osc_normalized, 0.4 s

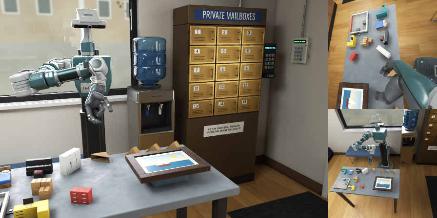R 575 57 203, 65 48 -59, -6 -74 -67, 52, tips 15 13 124, 24 81 126, 6 80 125, -10 40 66, -21 39 60. Base. Camera 1674 38 479, -95 23 -23, 23 97 0

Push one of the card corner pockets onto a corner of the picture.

[-0.082, -0.027, -0.007, 0.129, 0.264, -0.360, -0.13, 0.000, 0.000, 0.000, 0.000, 0.000, 0.000, 0.000, 0.000, 0.000, 0.000, 0.000, 0.000, 0.000, 0.000, 0.000, 0.000, 0.000, 0.000]
